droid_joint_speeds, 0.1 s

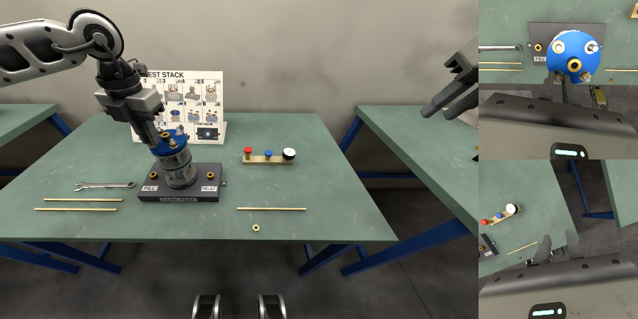R joints 117 77 -87 108 95 -104 -138, 401 -390 1125, 25 -5 -97, -20 -98 0, 29. L joints 102 51 -91 103 -81 97 40, 437 223 1029, 0 0 -100, -22 -98 0, 16. Torso joints 406. Base. Head 0 46. Camera 121 0 1280, 70 0 -72, 0 -100 0

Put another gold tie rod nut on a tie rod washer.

[0.00, 0.00, 0.00, 0.00, 0.00, 0.00, 0.00, 0.74, -0.11, 0.00, 0.14, -0.01, -0.05, 0.07, -1.92, 0.88, 0.000, 0.000, 0.000, 0.00, 0.00, 0.00]
